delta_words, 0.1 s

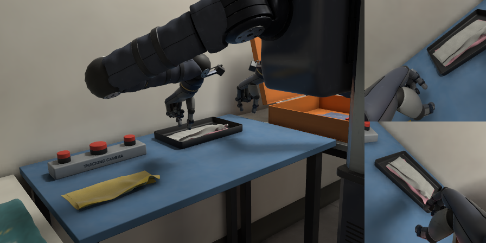R 220 319 1296, 0 100 1, -70 0 72, 23, tips 15 20 124, 15 73 125, 6 44 74, -10 40 66, -21 39 60. L -11 321 1140, 1 100 -1, 60 -2 -80, 19, tips 15 -23 125, 15 -71 125, 6 -44 75, -10 -40 66, -21 -39 60. Base. Camera 441, -1 26 96, 100 6 0

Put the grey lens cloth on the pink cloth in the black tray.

R left 22 down 13 away 34 ccw 1t500500500i500500500m500500499r500500499l500501499 L down 14 away 44 tipnear 1 ccw 1 tipright 1 close 1t500500500i500500500m500500500r500500499l500500499 B500500500
